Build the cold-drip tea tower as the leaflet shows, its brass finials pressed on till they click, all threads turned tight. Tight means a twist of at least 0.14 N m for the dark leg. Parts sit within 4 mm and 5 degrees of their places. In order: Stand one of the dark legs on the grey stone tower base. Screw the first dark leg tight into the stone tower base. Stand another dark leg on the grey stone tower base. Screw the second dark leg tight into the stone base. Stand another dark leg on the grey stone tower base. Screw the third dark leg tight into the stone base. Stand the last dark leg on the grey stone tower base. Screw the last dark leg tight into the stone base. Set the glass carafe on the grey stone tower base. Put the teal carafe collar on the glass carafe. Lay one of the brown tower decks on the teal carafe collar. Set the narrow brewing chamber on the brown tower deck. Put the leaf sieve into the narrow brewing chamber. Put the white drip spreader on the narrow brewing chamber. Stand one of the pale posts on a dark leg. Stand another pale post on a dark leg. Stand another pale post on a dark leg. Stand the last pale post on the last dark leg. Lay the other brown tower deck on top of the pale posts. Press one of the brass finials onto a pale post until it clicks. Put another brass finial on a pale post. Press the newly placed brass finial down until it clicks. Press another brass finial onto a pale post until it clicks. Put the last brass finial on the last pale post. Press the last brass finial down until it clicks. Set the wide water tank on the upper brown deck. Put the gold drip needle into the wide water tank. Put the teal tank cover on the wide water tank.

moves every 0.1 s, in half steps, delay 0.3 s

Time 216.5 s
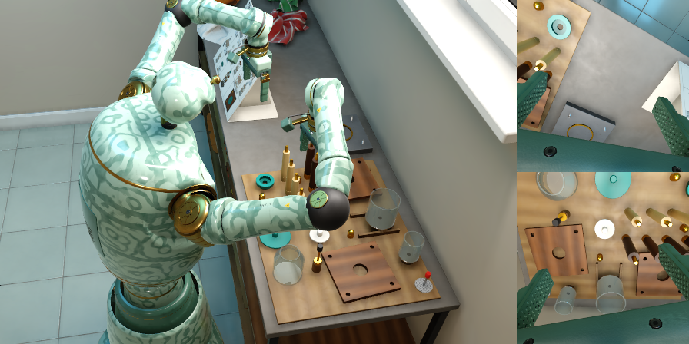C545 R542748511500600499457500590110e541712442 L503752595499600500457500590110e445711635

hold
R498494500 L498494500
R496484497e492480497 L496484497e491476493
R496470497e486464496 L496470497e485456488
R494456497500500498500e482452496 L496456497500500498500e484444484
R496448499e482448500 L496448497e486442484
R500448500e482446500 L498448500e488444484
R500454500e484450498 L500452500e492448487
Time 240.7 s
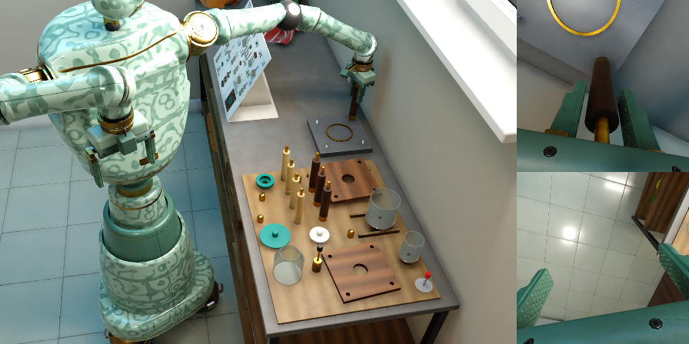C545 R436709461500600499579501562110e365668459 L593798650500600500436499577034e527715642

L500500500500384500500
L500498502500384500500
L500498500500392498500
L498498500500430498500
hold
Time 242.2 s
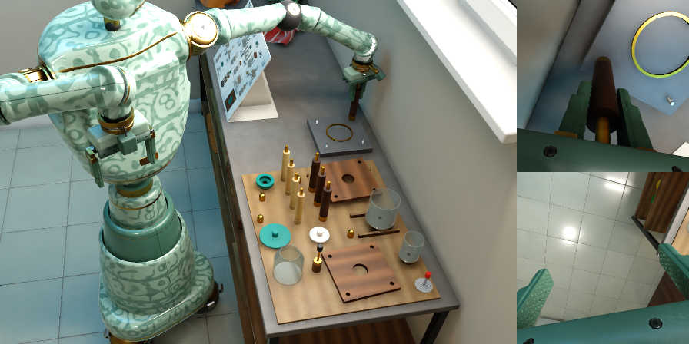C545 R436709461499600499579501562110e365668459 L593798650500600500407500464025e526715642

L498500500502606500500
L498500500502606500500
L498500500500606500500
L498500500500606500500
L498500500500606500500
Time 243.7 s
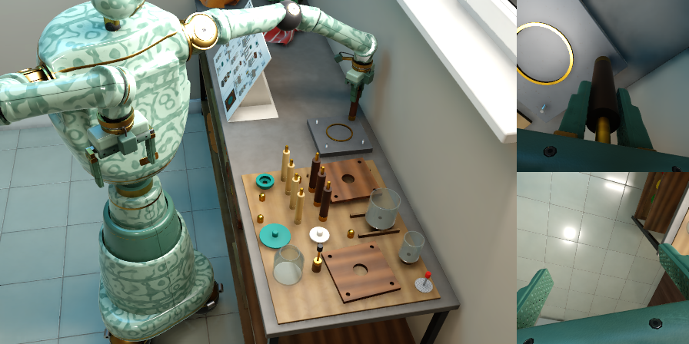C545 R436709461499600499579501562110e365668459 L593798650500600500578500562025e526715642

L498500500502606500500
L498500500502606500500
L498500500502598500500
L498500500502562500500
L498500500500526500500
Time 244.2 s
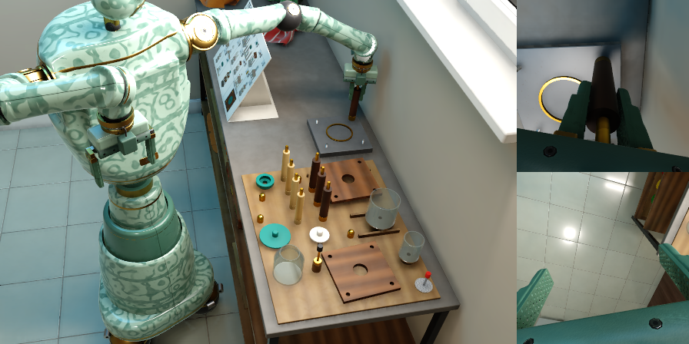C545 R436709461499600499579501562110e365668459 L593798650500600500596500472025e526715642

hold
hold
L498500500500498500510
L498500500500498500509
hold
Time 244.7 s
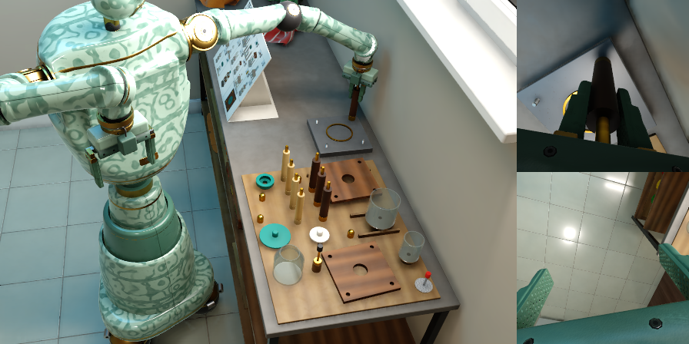C545 R436709461499600499579501562110e365668459 L593798650500600500584500446025e526715642

hold
L500498500500492500500
L500498500500454500500
L500498500500412500500
L500498500500388500500
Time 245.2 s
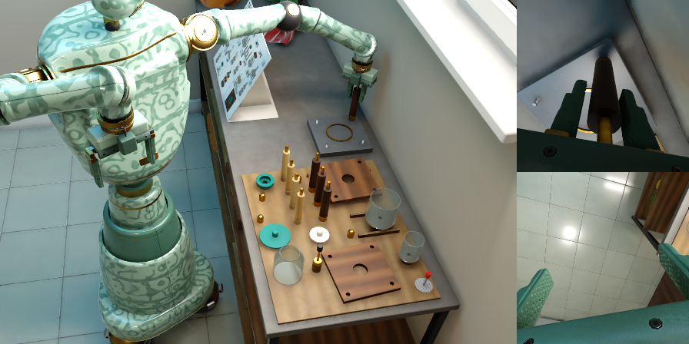C545 R436709461500600499579501562110e365668459 L592799650500600500586500448034e526715642

L500500500500384500500
L498500500500384500500
L498500500500384500500
L500498502500382500500
L500498500500384500500
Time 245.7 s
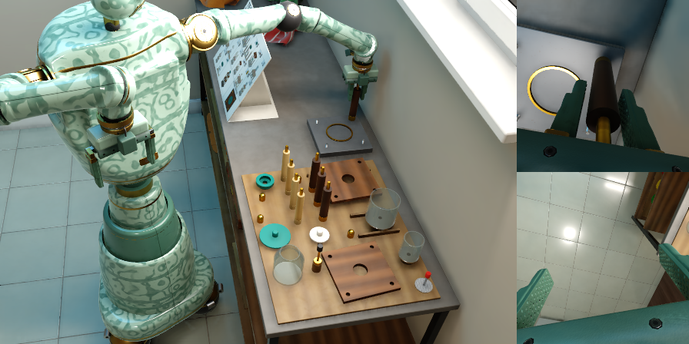C545 R436709461500600499579501562110e365668459 L593799650500600500593500537034e526716642

L500498500500384500500
L498498500500384500500
L498500500500384498500
L498500500500384498500
L500500500500386500500
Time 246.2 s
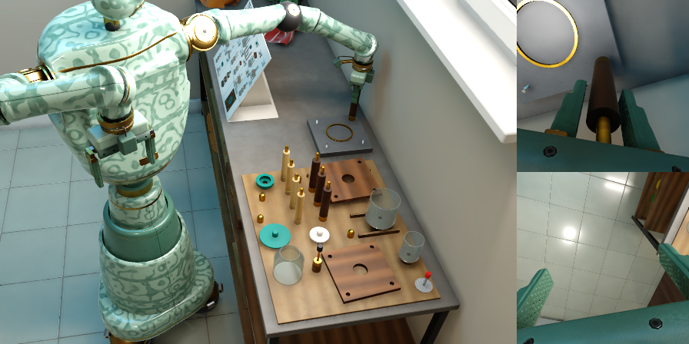C545 R436709461500600499579501562110e365668459 L593798650499600500514500599034e527716642

L500498500498384500500
L500498500500384500500
L498498500500384500500
L500500498500384498500
L500500500500384498500
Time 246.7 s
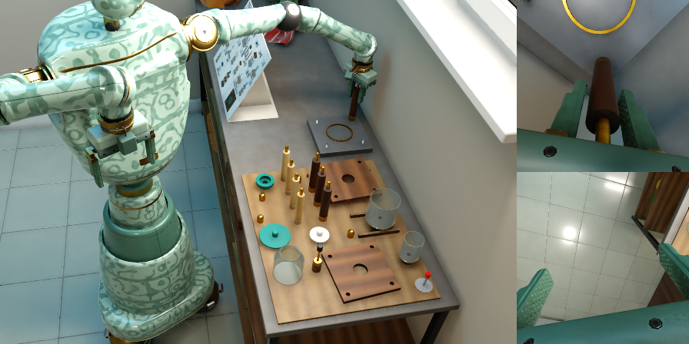C545 R436709461499600499579501562110e365668459 L593798650500600501422499562034e526715642

L500498500500384500500
L498498500498392500500
L500500500500430500500
hold
L500500500500496500500
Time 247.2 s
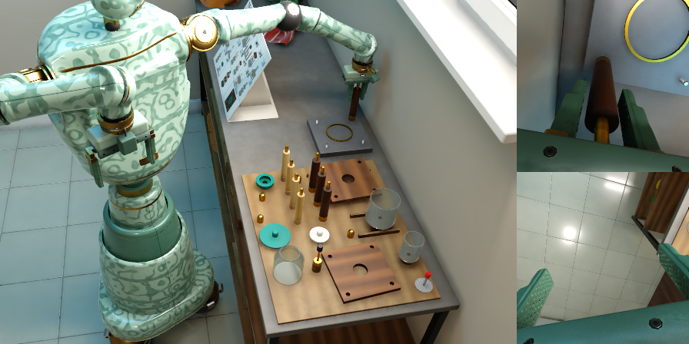C545 R436709461500600499579501562110e365668459 L593798650500600500406500466034e526715642

L500498502500500500481
hold
L498498500
hold
L498498500500508500500
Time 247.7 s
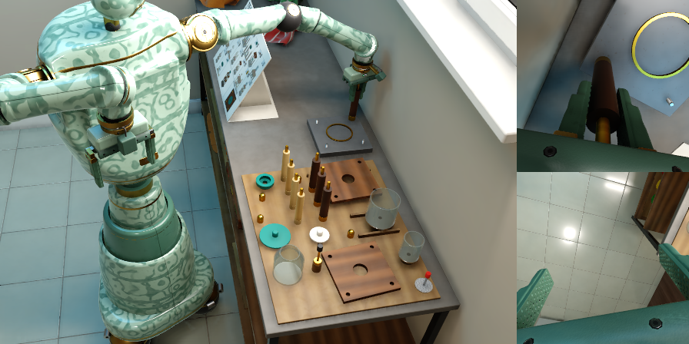C545 R436709461500600499579501562110e365668459 L593799650499600500411500454025e527716642

L498498500500542500500
L498498500500582500500
L498498500500602500500
L498498500500606500500
L498498500500606500500
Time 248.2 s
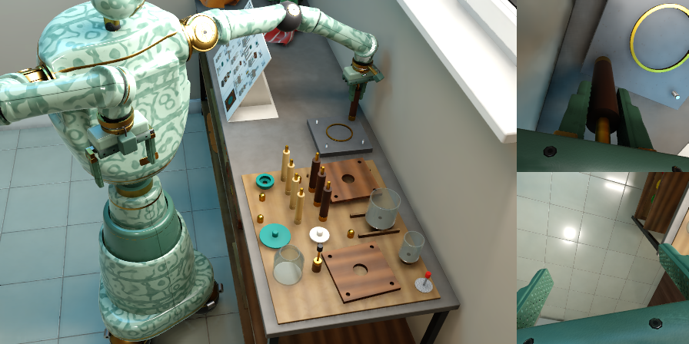C545 R436709461499600499579501562110e365668459 L593799650500600500402500482025e526716642

L498498500500606500500
L498498500500606500500
L498498500500604500500
L498498500500604500500
L498498500500606500500
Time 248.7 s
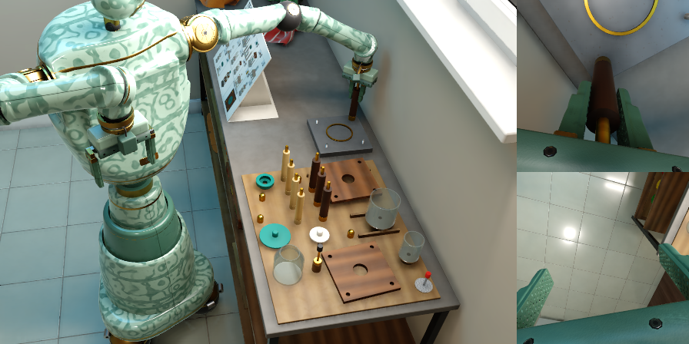C545 R436709461499600499579501562110e365668459 L593799650500600500428500570025e526715642

L498500500500606500500
L498500500500606500500
L498500500502606500500
L498500500502606500500
L498500500502604500500
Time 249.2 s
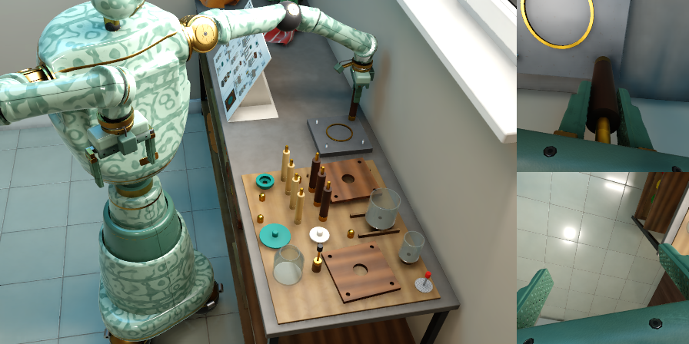C545 R436709461500600499579501562110e365668459 L593799650500600500514500599025e526716642

L498500500502606500500
L498500500502606500500
L498500500502606500500
L498500500502606500500
L498500500502606500500
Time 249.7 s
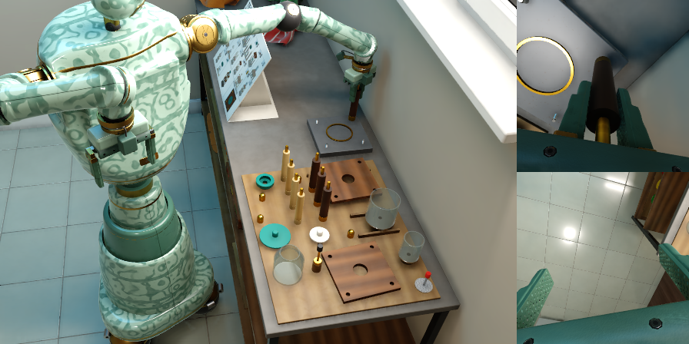C545 R436709461499600499579501562110e365668459 L593799650500600500589500546025e526716642

L498500500502606500500
L498500500502598500500
L498500500502564500500
hold
hold
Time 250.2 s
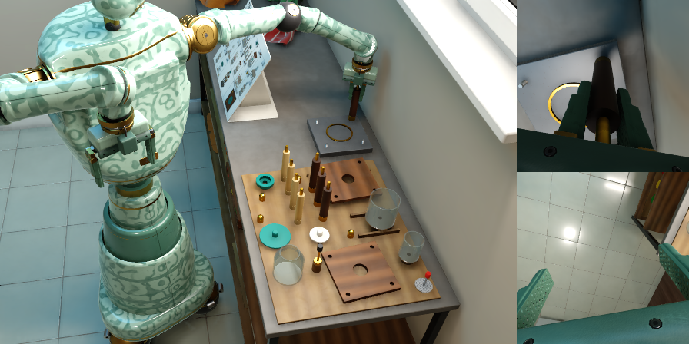C545 R436709461499600499579501562110e365668459 L593799650500600500590500456025e526716642

hold
L498500500500500500510
L498500500500500500509
hold
hold
L500498500502474500500
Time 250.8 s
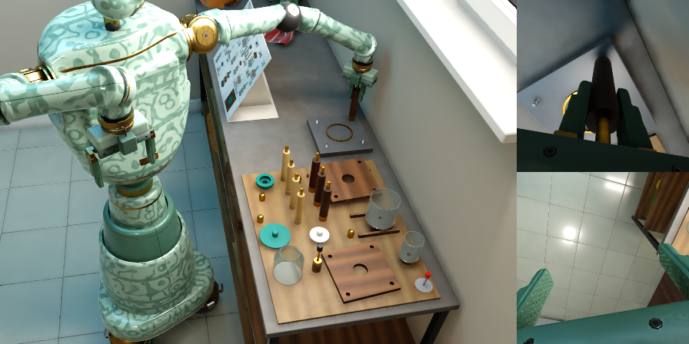C545 R436709461499600499579501562110e365668459 L593799650500600500584500446035e526716642

L500498500500430500500
L500498500500396500500
L500500500500386500500
L500500500500384500500
L498498500500384498500
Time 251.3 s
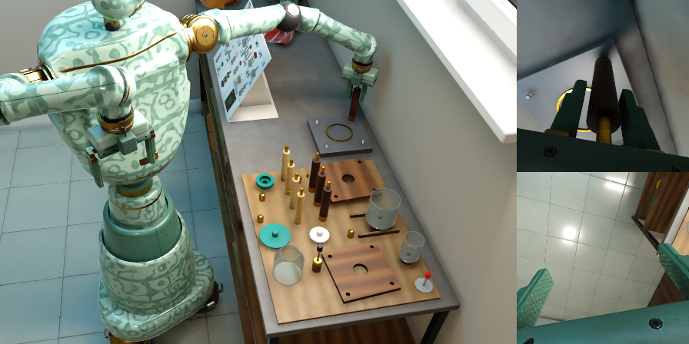C545 R436709461500600499579501562110e365668459 L593799650500600500597500475034e526716642

L498498500500384498500
L498498500500384500500
L500500500498384500500
L500500500500386500500
L500500500500386500500
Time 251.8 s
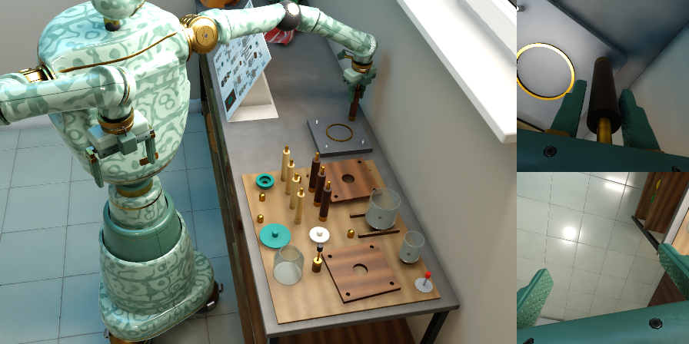C545 R436709461500600499579501562110e365668459 L593799650500600501570499571034e526716643

L500498500500384500500
L498498500500384500500
L498498500500384500500
L500500500500384498500
L500500500500384498500
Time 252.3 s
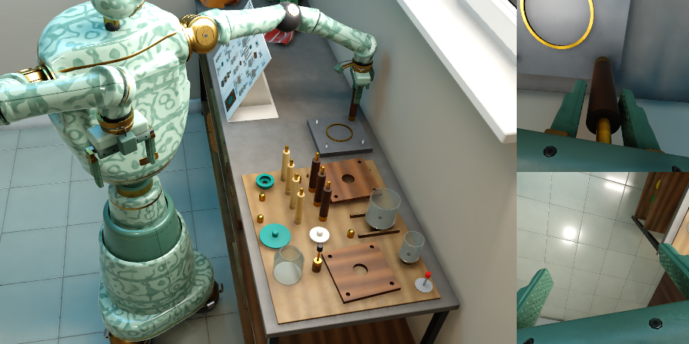C545 R436709461500600499579501562110e365668459 L593799650500600501474499597034e526716642

L498498502500384500500
L500498500498384500500
L500500500498384498500
L500500500500384498500
L498498500500410500500
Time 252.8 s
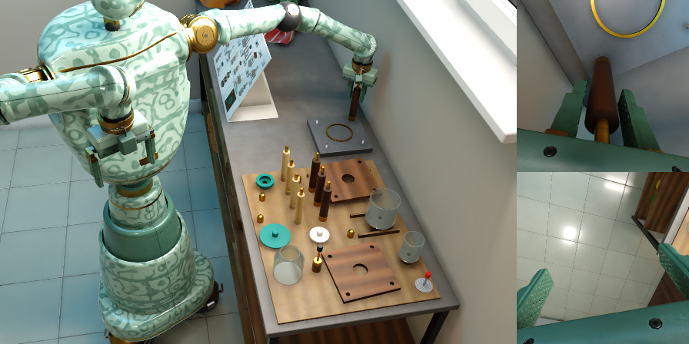C545 R436709461500600499579501562110e365668459 L593799650499600501404499526034e526716642

L500498500500454500500
hold
hold
L500498500500500500481
hold
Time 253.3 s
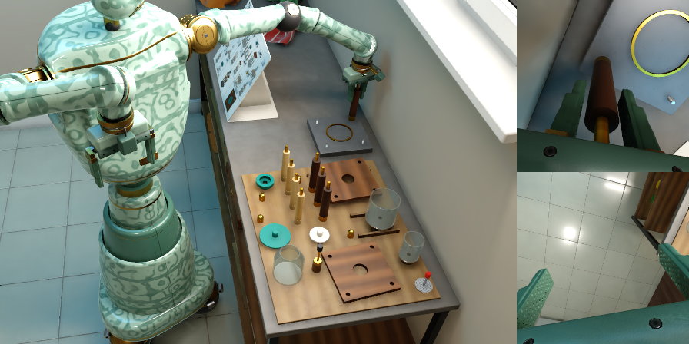C545 R436709461500600499579501562110e365668459 L593799650500600500411500455034e526716642

L498500500
hold
L498500500500524500500
L498500500500564500500
L498500500500594500500
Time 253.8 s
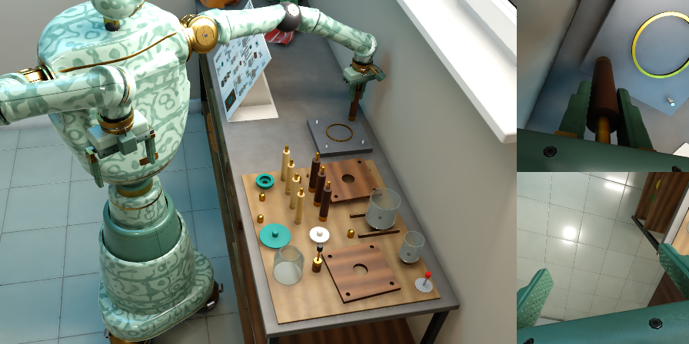C545 R436709461500600499579501562110e365668459 L593799650500600500411500455025e526716642

L498500500500604500500
L498500500500606500500
L498500500500606500500
L498500500500606500500
L498500500500606500500
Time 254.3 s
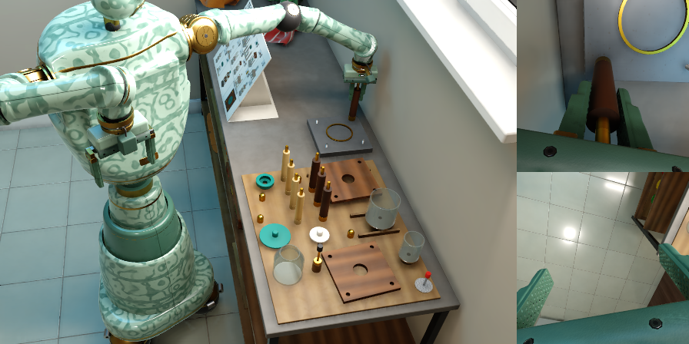C545 R436709461499600499579501562110e365668459 L593799650500600500402500520025e526716643

L498500500502606500500
L498500500502606500500
L498500500500606500500
L498500500500606500500
L498500500502606500500
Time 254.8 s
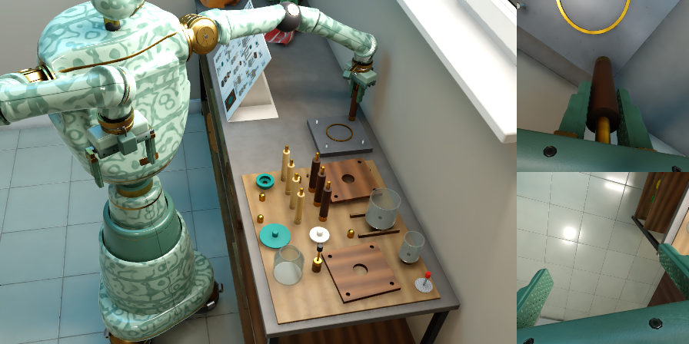C545 R436709461499600499579501562110e365668459 L593799650500600500460500592025e526716643

L498500500502606500500
L498500500502606500500
L498500500502604500500
L498500500502606500500
L498500500502606500500
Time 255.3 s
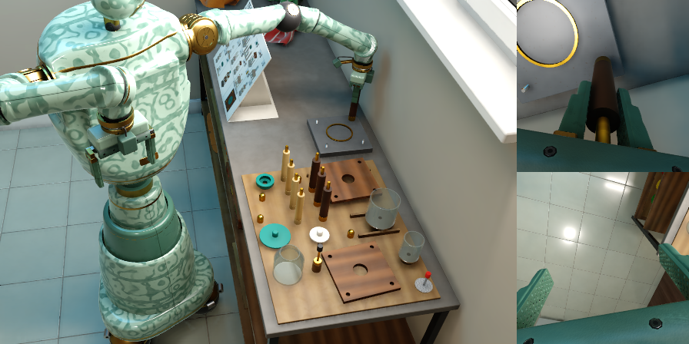C545 R436709461499600499579501562110e365668459 L593799650500600500551500586025e526716643

L498500500502606500500
L498500500502606500500
L498500500502606500500
L498500500502604500500
L498500500502582500500
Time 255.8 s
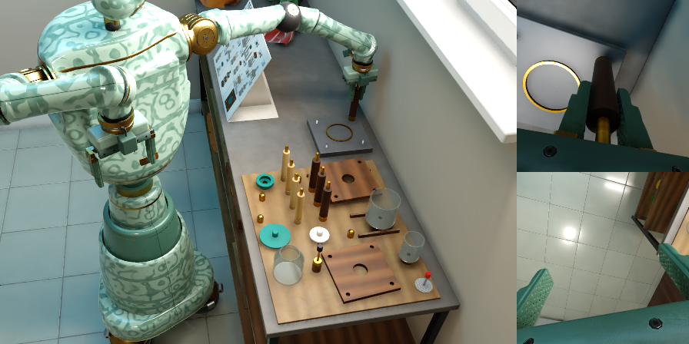C545 R436709461499600499579501562110e365668459 L593799650500600500600500508025e526717643

L498500500502542500500
hold
hold
L498500500500500500510
L498500500500500500509
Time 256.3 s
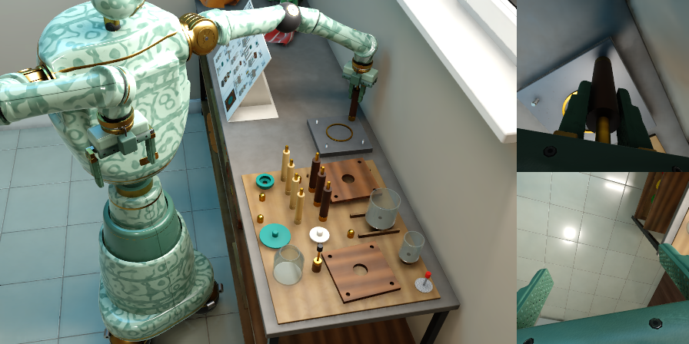C545 R436709461499600499579501562110e365668459 L593799650500600500584500445025e526717643

hold
hold
L500500502502492500500
L500500502500454500500
L500500500500410500500
